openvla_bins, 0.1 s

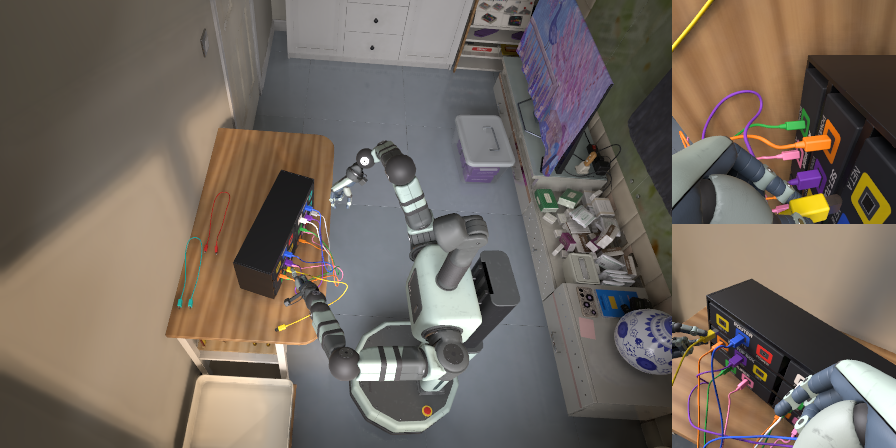R 19 -66 1644, 6 90 44, -98 -2 19, 21, tips 13 16 104, 13 63 105, 5 37 62, -8 34 56. L -158 178 1657, -52 -74 43, -12 -43 -89, 4, tips 10 -26 106, 13 -47 107, 5 -38 54, -9 -36 48. Base. Camera 1658, 5 -55 -83

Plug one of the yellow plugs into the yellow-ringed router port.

128 128 128 128 128 128 67 128 128 128 128 128 128 128 128 128 128 128 128 126 127 127 125 129 129 0 128 128 128 128 128 128 128 128 128 128 128 128 128 128 128
